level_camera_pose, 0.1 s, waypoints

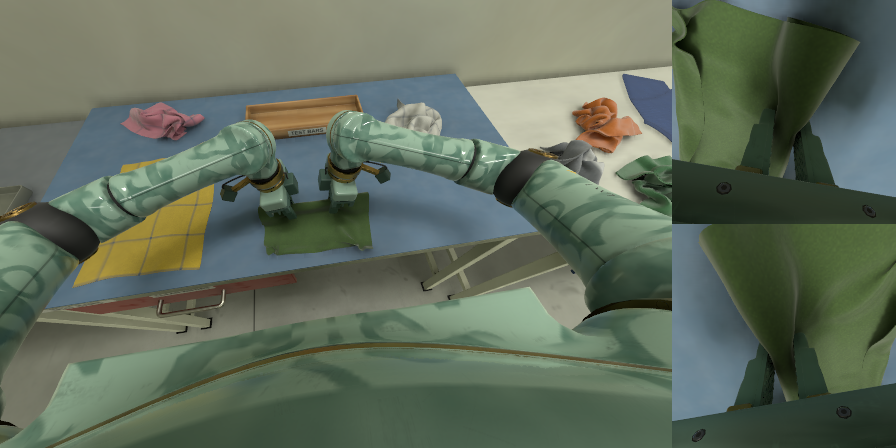R -8 472 308, -18 98 -2, 16 1 -99, 18. L -111 473 292, 17 99 2, -15 1 99, 19. Base. Camera 1365, 0 88 47, 100 0 0
R498618327482598498516501401018 L472618323517599502485501599019 B500500500

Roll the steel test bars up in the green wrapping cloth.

R498617328483599498515501401012 L472617323517599503486500599012 B500499500
